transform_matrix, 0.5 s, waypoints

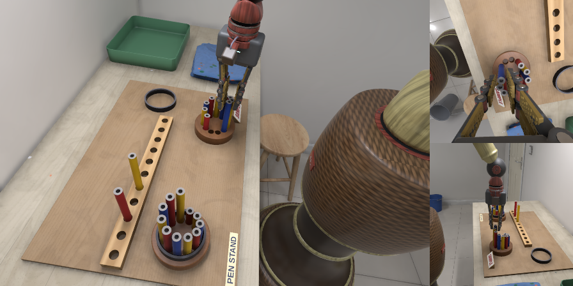R 471 -3 143, 0 0 -100, 100 -9 0, 22. Camera 435 506 553, 7 -65 -75, -97 -23 10
matrix: 0.090 0.996 0.000 0.471 0.996 -0.090 0.004 -0.003 0.004 -0.001 -1.000 0.143; gripper: 0.022

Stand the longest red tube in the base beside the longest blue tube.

matrix: 0.083 0.997 -0.001 0.484 0.997 -0.083 0.002 0.031 0.002 -0.002 -1.000 0.193; gripper: 0.026
